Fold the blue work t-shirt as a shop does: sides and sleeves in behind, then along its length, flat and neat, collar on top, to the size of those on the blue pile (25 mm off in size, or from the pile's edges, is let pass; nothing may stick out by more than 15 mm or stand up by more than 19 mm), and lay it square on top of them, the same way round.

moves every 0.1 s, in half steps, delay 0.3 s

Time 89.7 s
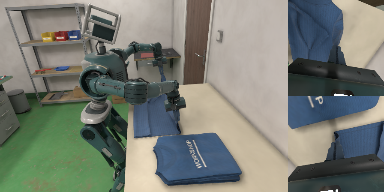C526 R539645464517599501401517496005e487571405 L531620590517599500599483504003e476575647

R517500492499504497500 L534500491501504498500 B488495511
R519500491501506498500 L539500491501504498500 B487494511
R520500489 L541500489500504500500 B486494512
R521500487500504500500 L543498490500506500500 B485494513
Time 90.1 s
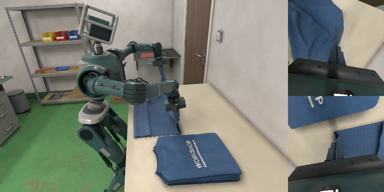C526 R539645464517599500402517496005e486571406 L531620590516599501599484504003e473574645

R520500489500506500500 L543498490500506500500 B485494514
R522500490500506500500 L544500488501506498500 B484493514
R523498488500506500500 L544500488501506498500e530488480 B484493514
R521500487 L544498488 B485493513
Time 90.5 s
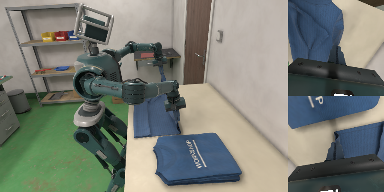C526 R539646464517599501402517496005e485572406 L531620590517599501599483504003e469573642

R520500489499504497500 L543498490498504499500 B486494513
R521500492499506497500 L541500489498506499500 B486494512
R519500491500506500500 L538500492500506500500 B487495512
R517498492 L534498493 B488495511
